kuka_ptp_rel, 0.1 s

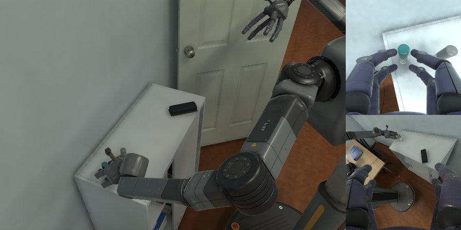R joints 55 40 -37 111 112 -88 79, 553 8 1298, -22 75 -62, 92 -5 -40, 151, tips 22 -87 176, 22 87 176, -22 87 176, -22 -87 176. L joints 97 130 -131 91 -68 12 -124, 335 792 941, 61 32 -73, 46 -89 0, 32, tips 22 26 175, 22 -25 175, -22 -25 175, -22 25 175. Torso joints 796. Camera -397 800 1883, 68 -27 -68, -37 -93 0

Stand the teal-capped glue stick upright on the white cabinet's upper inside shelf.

R: PTP_REL {A1 0.04, A2 -0.06, A3 -0.04, A4 -0.04, A5 -0.04, A6 0.00, A7 0.02}
L: PTP_REL {A1 0.08, A2 -0.04, A3 -0.05, A4 -0.08, A5 0.03, A6 0.03, A7 -0.03}
L: GRIP(38.1)
